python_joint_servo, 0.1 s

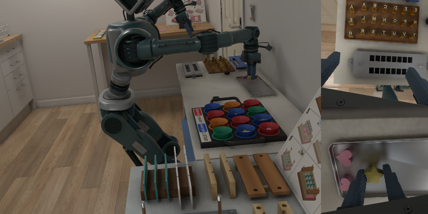R joints 92 13 -95 58 -85 87 -147, 583 -83 888, -1 1 -100, 20 -98 -1, 29. L joints 122 83 -84 134 -75 98 -136, 336 299 1068, 37 -6 -93, -16 -99 1, 110. Torso joints 325. Base. Camera 174 -1753 1403, -3 94 -35, 100 -1 -10
right.servo_j([1.611, 0.230, -1.665, 1.011, -1.482, 1.517, -2.570])
right.gripper.move(0.029)
left.servo_j([2.132, 1.440, -1.468, 2.333, -1.317, 1.705, -2.367])
left.gripper.move(0.110)
torso.move(0.325)
base.move(0.000, 0.000, 0.000)

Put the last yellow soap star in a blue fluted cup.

right.servo_j([1.663, 0.283, -1.644, 1.083, -1.459, 1.567, -2.549])
right.gripper.move(0.026)
left.servo_j([2.133, 1.439, -1.468, 2.334, -1.317, 1.705, -2.365])
